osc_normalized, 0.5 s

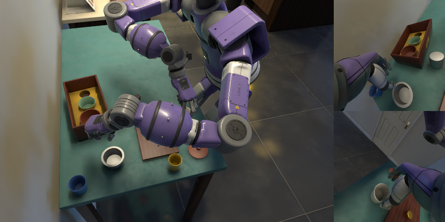R 205 168 92, 1 0 -100, -17 99 0, 75, tips 15 2 125, 24 92 126, 6 91 125, -10 41 66. L 549 238 143, 0 0 -100, -80 60 0, 32, tips 15 -27 125, 24 -80 126, 6 -68 125, -10 -40 66. Base. Camera 537 707 820, -26 -57 -77, -93 37 4

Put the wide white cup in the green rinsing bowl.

[0.000, 0.000, 0.000, 0.000, 0.000, 0.000, -0.56, 0.000, 0.000, 0.000, 0.000, 0.000, 0.000, 0.000, 0.000, 0.000, 0.000, 0.000, 0.000, 0.000, 0.000, 0.000, 0.000, 0.000, 0.000, 0.68, 0.001, -0.038, 0.000, 0.000, 0.061, 0.000, 0.000, 0.049, 0.000, 0.000, 0.000, 0.000, 0.000, 0.000, 0.000]
